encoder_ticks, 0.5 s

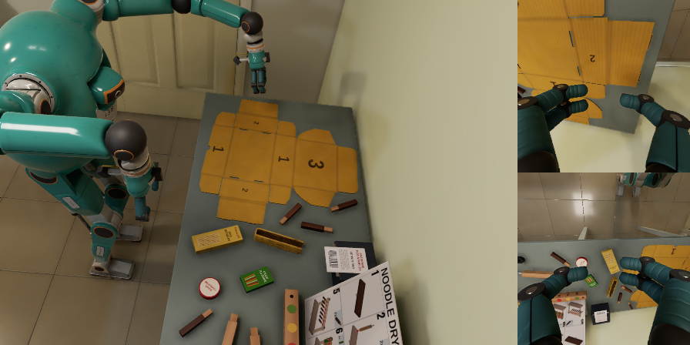R joints 14 129 -3 93 -43 85 91, 367 -460 1146, 4 14 -99, -4 99 14, 40, tips 0 -29 129, 12 28 130, -12 28 130. L joints 81 50 -55 74 83 -78 -58, 624 175 966, 25 -25 -94, 15 96 -22, 40, tips 0 30 130, 12 -28 131, -12 -28 131. Torso joints 473. Base. Camera 556 -1010 1956, 5 63 -77, 99 3 10
2203,3519,2010,3107,1555,3011,3089,40,0,-29,129,12,28,130,-12,28,130,2970,2621,1427,2896,2993,1165,1387,40,0,30,130,12,-28,131,-12,-28,131,473,0,0,2048

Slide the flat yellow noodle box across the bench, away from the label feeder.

2241,3447,1955,3128,1724,2894,2983,41,0,-29,130,12,28,130,-12,28,130,2963,2617,1443,2896,2983,1157,1386,40,0,30,130,12,-28,131,-12,-28,131,473,0,0,2048
